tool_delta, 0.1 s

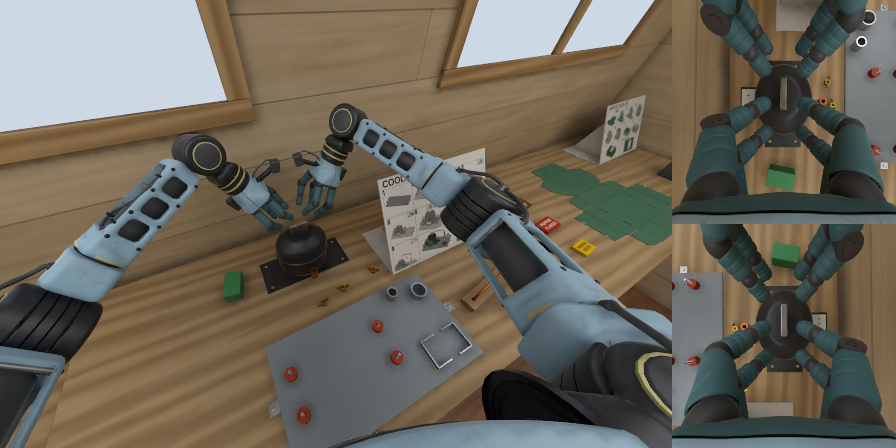R -70 384 437, -45 87 -23, -44 0 90, 25, tips 19 -21 131, 19 21 131, -19 21 131, -19 -21 131. L -136 386 403, 45 87 22, 45 -1 -89, 27, tips 19 21 131, 19 -21 131, -19 -21 131, -19 21 131. Base. Camera 619, 0 72 70, 100 0 0

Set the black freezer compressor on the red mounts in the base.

R495501505500500500501t500500500i500500500m500500500r500499500 L498499507500500500499t500500500i500500500m500499500r500500500
